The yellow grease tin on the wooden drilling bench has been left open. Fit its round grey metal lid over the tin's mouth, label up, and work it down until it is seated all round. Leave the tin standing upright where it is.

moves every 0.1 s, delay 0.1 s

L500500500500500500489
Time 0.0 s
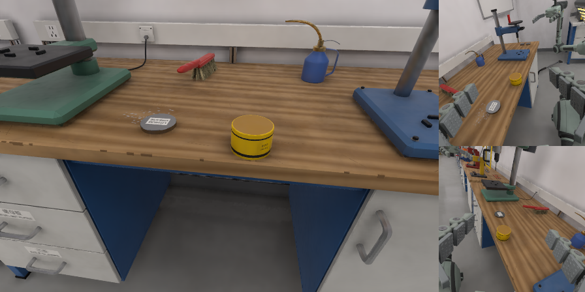C536 R573488300422521559561501579116e628560259 L426483314594522526526498404116e364543255

L503506502501498500500
L508516505504495499500
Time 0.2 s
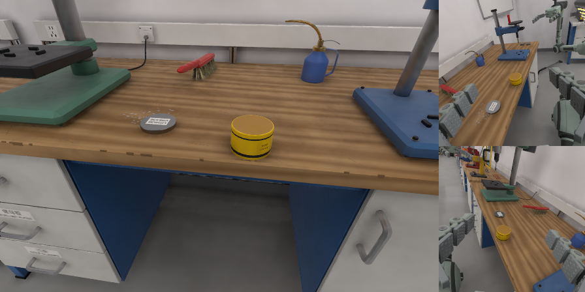C536 R573488300422521559561501579116e628560259 L426484314594522527528499404116e364545256

L515528510506492498500
L521539514507488497500
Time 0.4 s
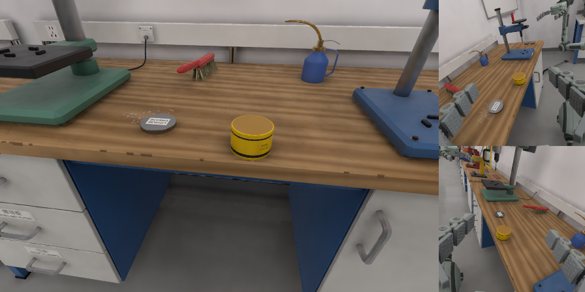C536 R573488300422521559561501579116e628560259 L430490316592519534534503406107e366554257

L525543516508487497500
L526542518508487498500
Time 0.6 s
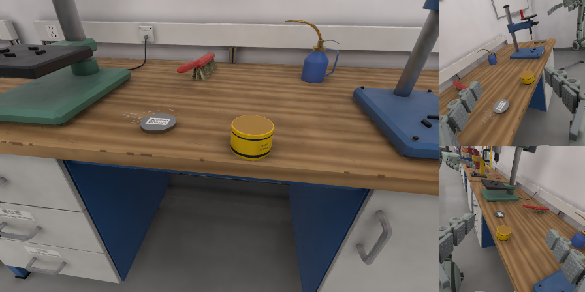C536 R573488300422521559561501579116e628560259 L435500320589514544544508410105e372568257

L527541521506488499500
L527541522504488499500
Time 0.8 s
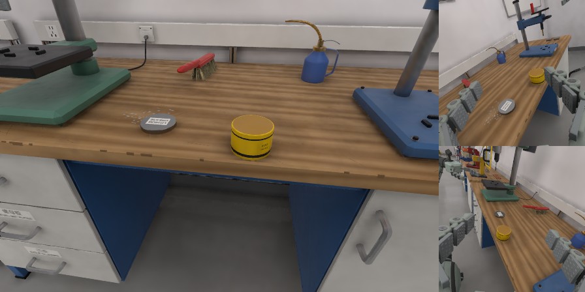C536 R573488300422521559561501579116e628560259 L441509325584510554552512416105e377578254

L527539524501489500500
L528537526499490501500
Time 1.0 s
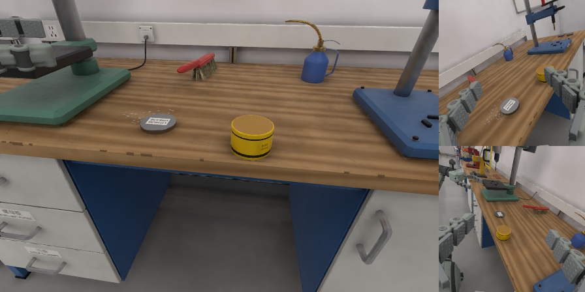C536 R573488300422521559561501579116e628560259 L447518330579509561560513421105e381584251

L528536529496490502500
L528535531492490503500
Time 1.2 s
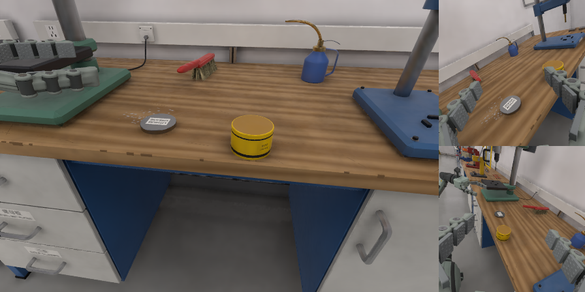C536 R573488300422521559561501579116e628560259 L455527338572513568567511426105e381584249

L526531531488490505500
L522526530486491507500
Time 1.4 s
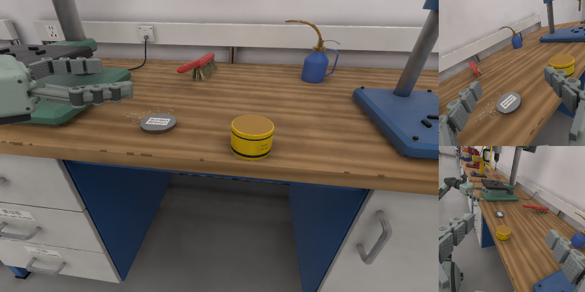C536 R573488300422521560561501579116e628560259 L460532343568519571571508430105e376578253

L515521526485492508500
L509517521484493507500e492461535
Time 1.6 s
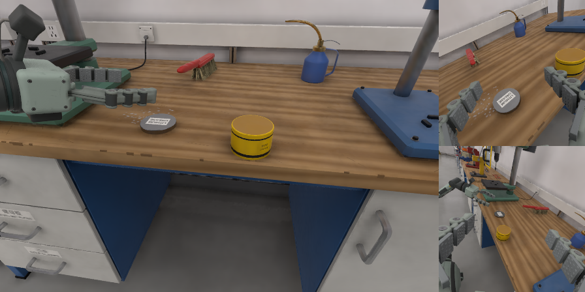C536 R573488300422521560561501579116e628560259 L464537349563531571574504433105e372567260

L505514518484493507500e505478539
L503513517484493508500e514488542
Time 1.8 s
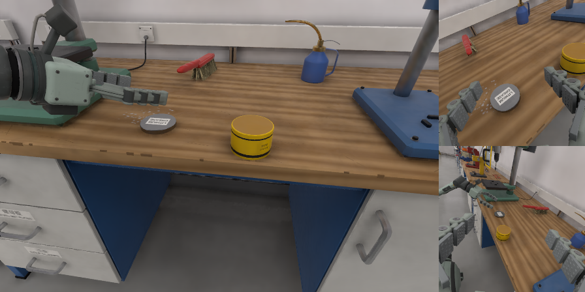C536 R573488300422521560561500579116e628560259 L466540353557542570577500437105e373562269

L502512515484493508500
L502510513484494508500
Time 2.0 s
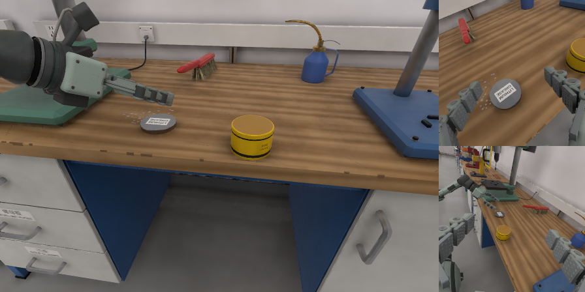C536 R573488300422521560561501579116e628560259 L467544357549557566581497442105e378560279

L501509511484494509500
L500508509485493509500
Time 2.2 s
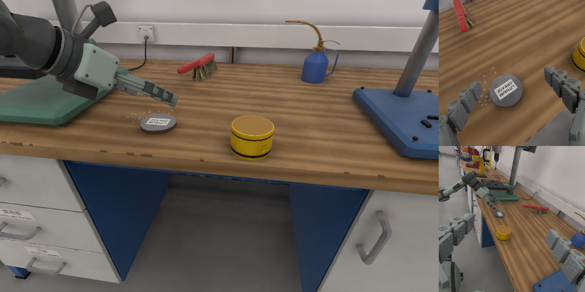C536 R573488300422521560561501579116e628560259 L467545359544566561584496445105e383558287

L499507507485493509500
L498508506485493509500
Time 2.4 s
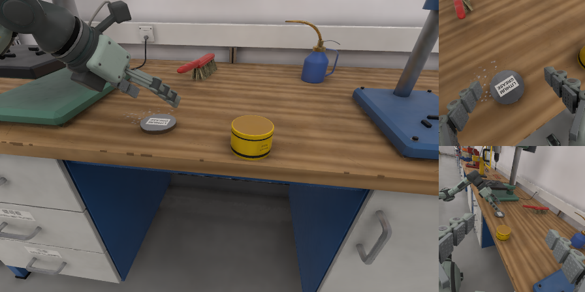C536 R573488300422521560561501579116e628560259 L467547361534577554587495452105e388555295

L498508506486493509500e521485525
L498507505486493509500e514477520
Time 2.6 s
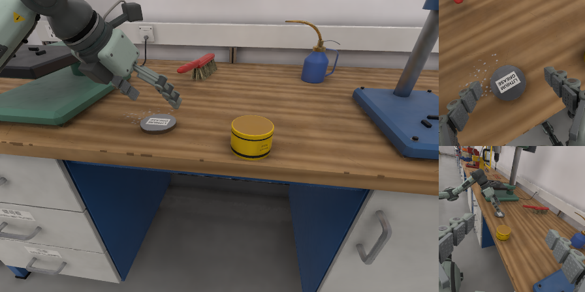C536 R573488300422521560561501579116e628560259 L466549362527583548590496456105e393552300

L497506504486493508500e510472516
L496505503489494507500e507476511
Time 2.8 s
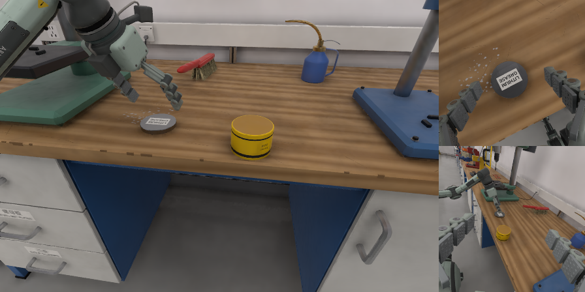C536 R573488300422521560561501579116e628560259 L466550363519590540592497461105e395546304

L497504502492495506500e504481507
L498503501495497504500e502486504
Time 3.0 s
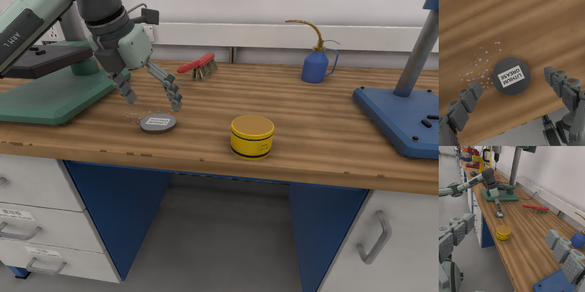C536 R573488300422521560561501579116e628560259 L465551364513593534594499465105e396541306

L499502500497498502500
hold
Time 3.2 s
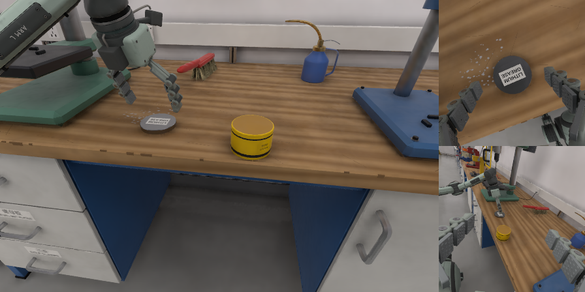C536 R573488300422521559561501579116e628560259 L465551364511594532594500466105e397539306

hold
hold
L500506503e495495497
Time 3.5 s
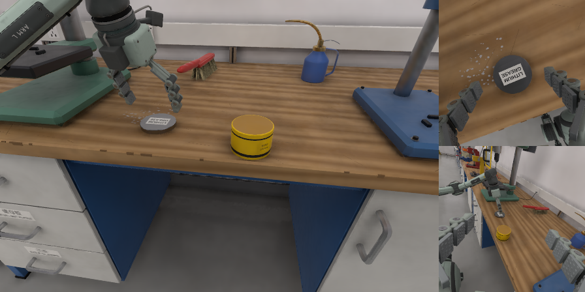C536 R573488300422521559561501579116e628560259 L465551364511594532594500466105e397539306

L501513505e494495496
L501515504e495501496
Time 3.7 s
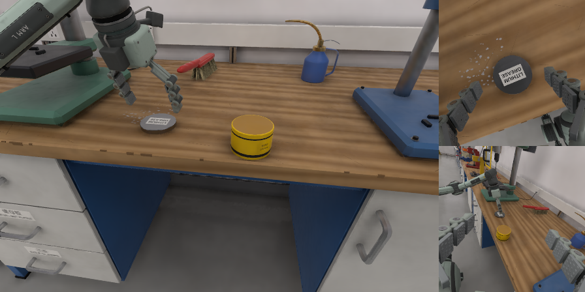C536 R573488300422521559561501579116e628560259 L465553364511594532594500467105e395538306

L500515502e497505497
L500513501e497506497
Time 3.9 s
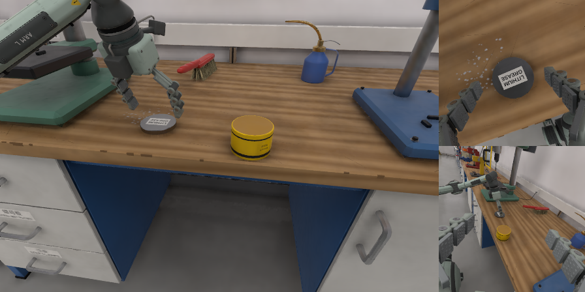C536 R573488300422521559561501579116e627560259 L465557365511594532594500466105e395540305

L500510501500501500488e498504498
L500507501
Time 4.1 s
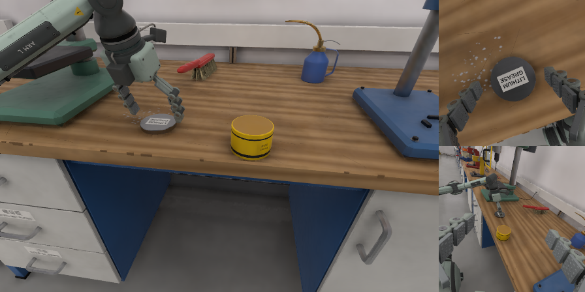C536 R573488300422521559561501579116e628560259 L465560365511594532594500466105e394540304

L500505500
hold
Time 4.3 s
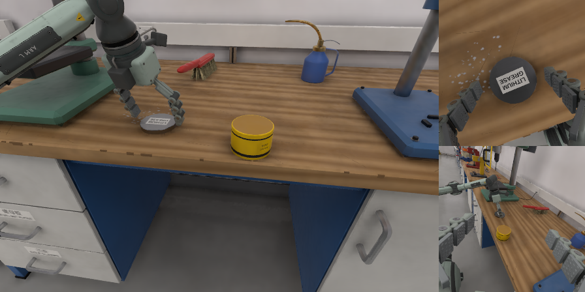C536 R573488300422521559561501579116e628560259 L465561366511594532594500466104e394541304

hold
L500500500500500500460
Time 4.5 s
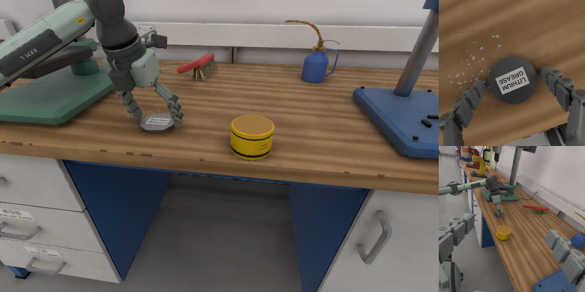C536 R573488300422521559561501579116e628560259 L465561365511594532594500466093e394541304

L500500500500500500460
L500500500500500500460
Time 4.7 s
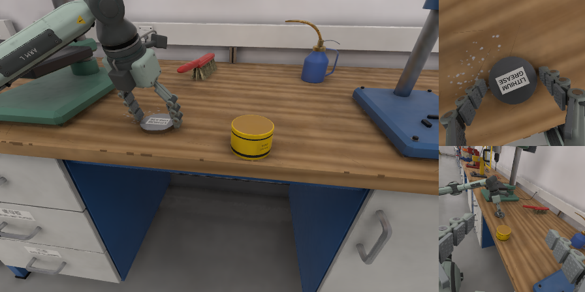C536 R573488300422521559561501579116e628560259 L465561365511594532594500466083e394541304

L500500500500500500490
L500500500500500500490
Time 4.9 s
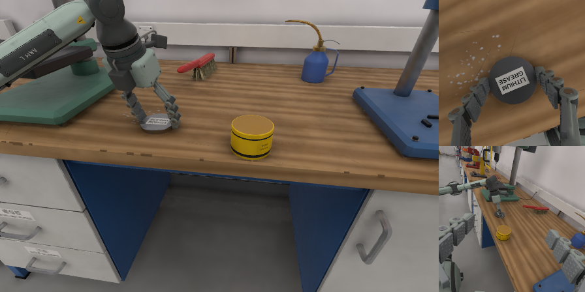C536 R573488300422521559561501579116e628560259 L465561365511594532594500466080e394541304

L500500500500500500490
hold
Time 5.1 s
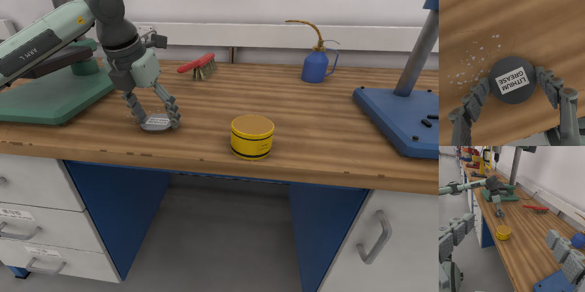C536 R573488300422521559561501579116e628560259 L465561365511594532594500466080e394541304

hold
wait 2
L501492500
